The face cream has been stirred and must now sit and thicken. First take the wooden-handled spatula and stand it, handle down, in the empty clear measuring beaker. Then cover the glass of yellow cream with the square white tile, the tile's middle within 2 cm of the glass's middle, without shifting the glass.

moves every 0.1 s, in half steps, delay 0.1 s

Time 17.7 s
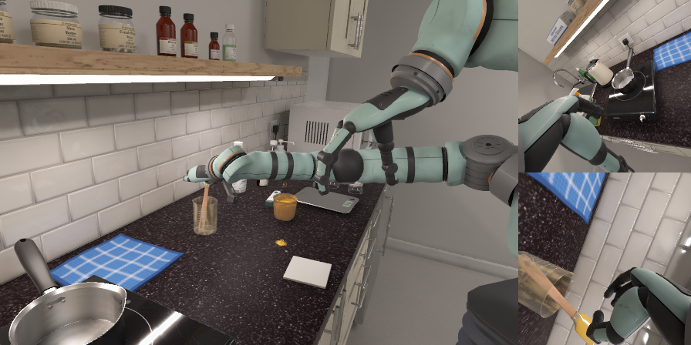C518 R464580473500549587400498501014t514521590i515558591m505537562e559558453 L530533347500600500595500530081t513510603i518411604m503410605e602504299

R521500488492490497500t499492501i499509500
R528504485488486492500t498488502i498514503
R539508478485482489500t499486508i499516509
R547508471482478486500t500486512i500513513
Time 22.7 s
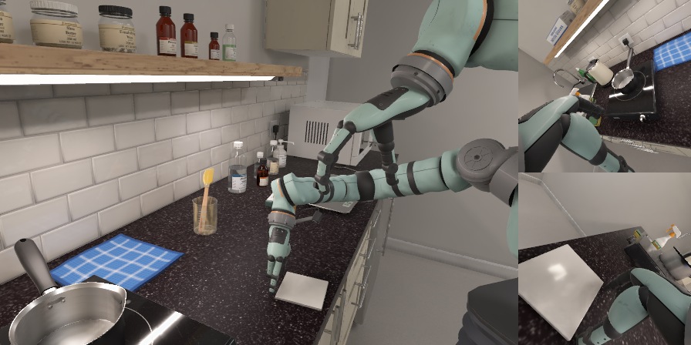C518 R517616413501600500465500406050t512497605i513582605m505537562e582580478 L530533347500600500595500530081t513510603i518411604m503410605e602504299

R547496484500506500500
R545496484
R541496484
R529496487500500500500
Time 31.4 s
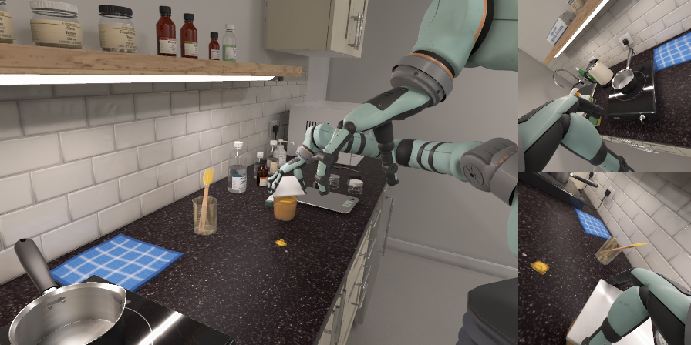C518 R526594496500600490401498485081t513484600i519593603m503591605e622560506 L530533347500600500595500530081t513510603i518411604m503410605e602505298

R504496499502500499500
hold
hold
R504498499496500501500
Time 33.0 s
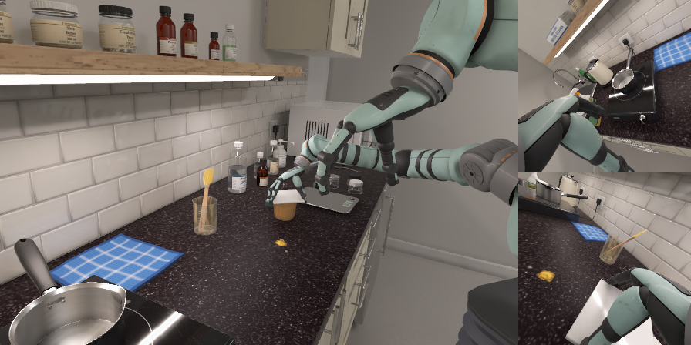C518 R527601496501593464401496487081t513484600i518593603m503590605e621568504 L530533347500600500595500530081t513510603i518411604m503410605e602505298

Rt499506502i499492503m501495501
Rt499500500i500501500m500500501
Rt500499499m500501499
Rt500499499i500501499m500501499
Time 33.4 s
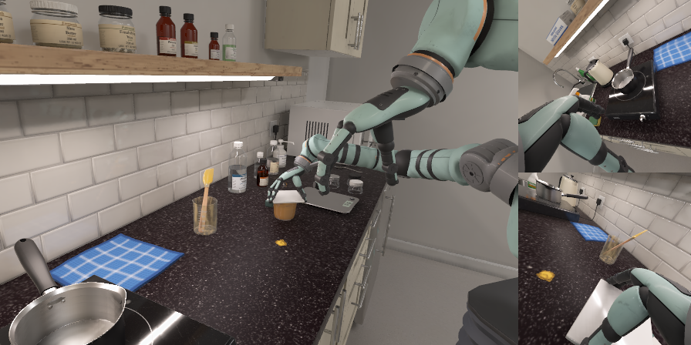C518 R527601496501593464401496487081t513482600i518595602m503592605e621568504 L530533347500600500595500530081t513510603i518411604m503410605e602505298

Rt499498499i500502499m500502498
Rt499498499i500503498m500503498
Rt501495496i500507495m500508495
Ri500507494m500506496
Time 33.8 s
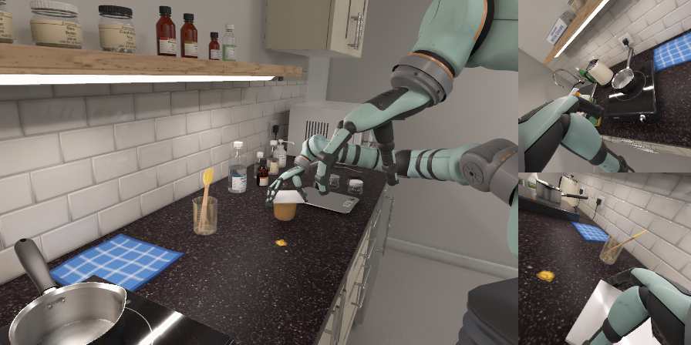C518 R527601496501593464401496487081t513480598i518595602m503595603e621568504 L530533347500600500595500530081t513510603i518411604m503410605e602505298

Rt498499499i500506496
Rt499502501i500501498
R501494497t500502502
R501488497
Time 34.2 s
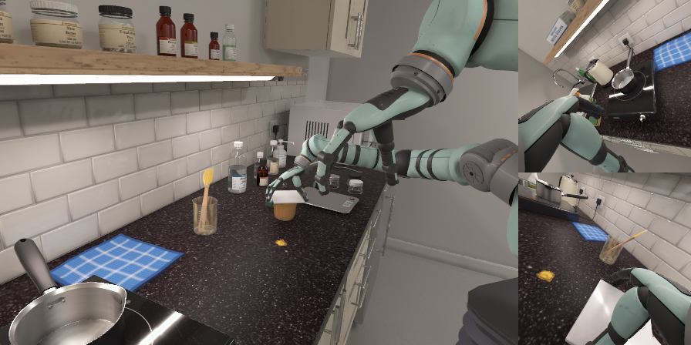C518 R527601496501593464401496487081t512478597i518600598m503600600e621568504 L530533347500600500595500530081t513510603i518411604m503410605e602505298

R504480499
R508468499
R514460499
R525456497
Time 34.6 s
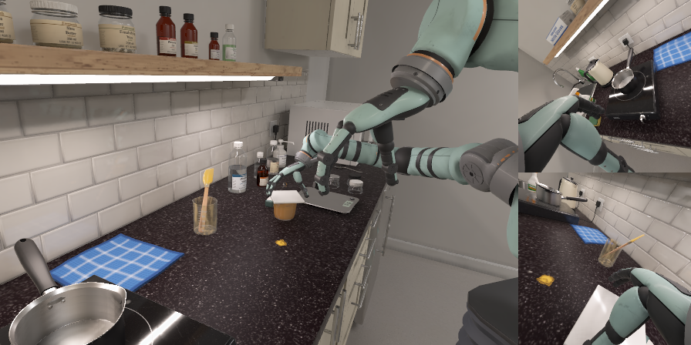C518 R528595496501593464401496487081t513479598i518600598m503600600e622565505 L530533347500600500595500530081t513510603i518411604m503410605e602505298

R539454496
R552456495
R562458495
R566458494
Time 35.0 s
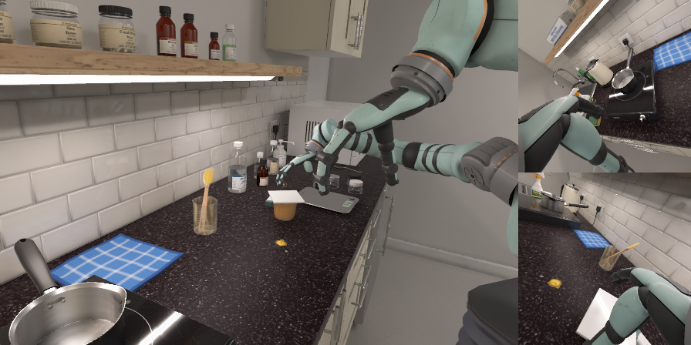C518 R536587496501594465401496487081t513479598i518600598m503600600e628562506 L530533347500600500595500530081t513510603i518411604m503410605e602505298

R562462495
R556468495
R543476496
R528484495
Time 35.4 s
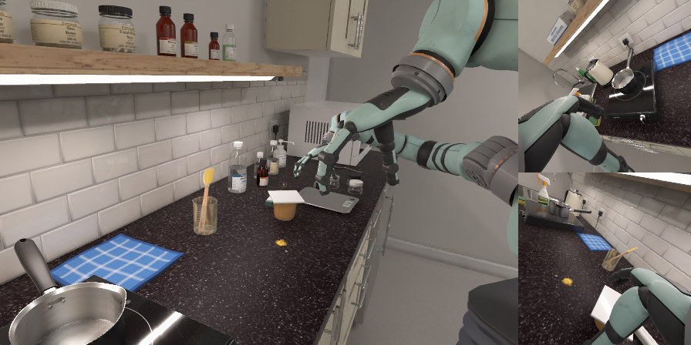C518 R549580495501594465401496487081t513479598i518600598m503600599e640561507 L530533347500600500595500530081t513510603i518411604m503410605e602505298

R516490498
hold
hold
hold
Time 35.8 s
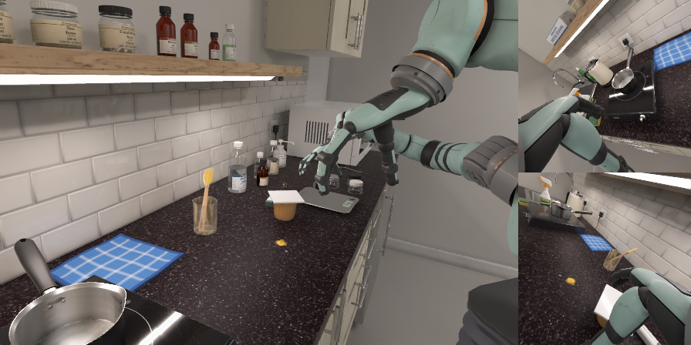C518 R552579495501593464401496487081t513479598i518600598m503600599e643561507 L530533347500600500595500530081t513510603i518411604m503410605e602505299

hold
hold
hold
hold
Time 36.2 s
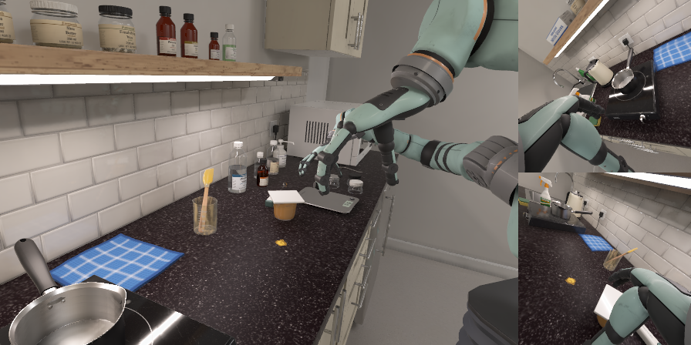C518 R552579495501593464401496487081t513479598i518600598m503600599e643561507 L530533347500600500595500530081t513510603i518411604m503410605e602505298

hold
hold
hold
hold
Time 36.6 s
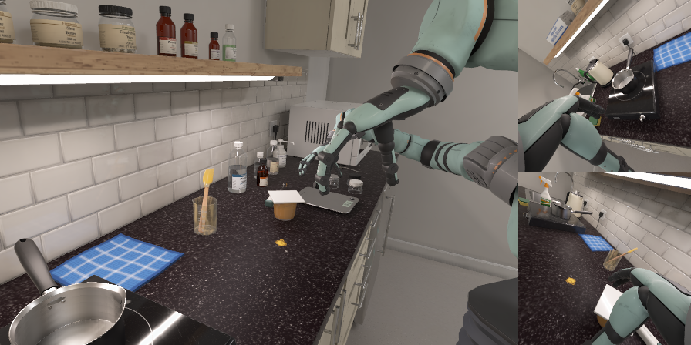C518 R552579495501593464401496487081t513479598i518600598m503600599e643560507 L530533347500600500595500530081t513510603i518411604m503410605e602505298

done
